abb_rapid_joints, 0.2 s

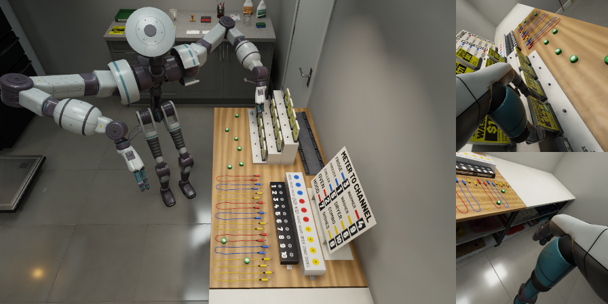R joints -5 115 22 135 64 -52 72, 579 -308 1097, 0 0 -100, 100 0 0, 119, tips 21 -14 152, 30 130 154, 6 130 155. L joints 102 127 -99 129 100 -36 -40, 331 583 973, 8 13 -99, -87 49 -1, 47, tips 21 -12 153, 21 -104 154, 9 -56 79. Torso joints 485. Base. Camera 1521 -386 2194, -58 35 -73, 51 86 1
T_ROB_R: MoveAbsJ [-4.5,115.0,21.6,134.6,63.5,-51.7,72.3], vmax, fine, tool0;
T_ROB_R: g_MoveTo 119.0;
T_ROB_R: Set_thumb [21.3,-13.6,151.9];
T_ROB_R: Set_index [30.0,129.6,153.6];
T_ROB_R: Set_middle [5.7,130.3,154.5];
T_ROB_L: MoveAbsJ [101.7,127.0,-99.3,129.3,100.0,-35.9,-39.7], vmax, fine, tool0;
T_ROB_L: g_MoveTo 47.4;
T_ROB_L: Set_thumb [21.0,-12.2,153.3];
T_ROB_L: Set_index [21.3,-104.3,154.4];
T_ROB_L: Set_middle [8.9,-55.8,79.2];
Set_torso [485.5];
Set_base [0.0,0.0,0.0];

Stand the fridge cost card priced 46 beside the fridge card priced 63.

T_ROB_L: MoveAbsJ [101.7,127.1,-98.9,129.4,100.3,-36.3,-39.7], vmax, fine, tool0;
T_ROB_L: g_MoveTo 47.6;
T_ROB_L: Set_thumb [21.5,-11.8,153.3];
T_ROB_L: Set_index [21.3,-105.2,154.4];
T_ROB_L: Set_middle [8.9,-55.9,79.2];
Set_base [0.1,0.0,0.0];
